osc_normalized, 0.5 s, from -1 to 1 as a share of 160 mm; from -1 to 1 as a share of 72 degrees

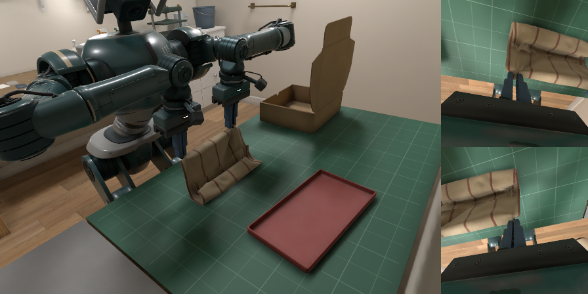R 325 -96 111, -11 0 -99, 0 -100 0, 2. L 328 97 118, -9 -1 -100, -1 -100 1, 8. Base. Camera 827 -479 468, -60 63 -49, 75 66 -6

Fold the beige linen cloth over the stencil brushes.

[0.440, 0.002, 0.013, -0.005, 0.165, 0.000, 1.00, 0.461, 0.000, 0.023, -0.005, 0.162, -0.001, 0.85, 0.000, 0.000, 0.000]
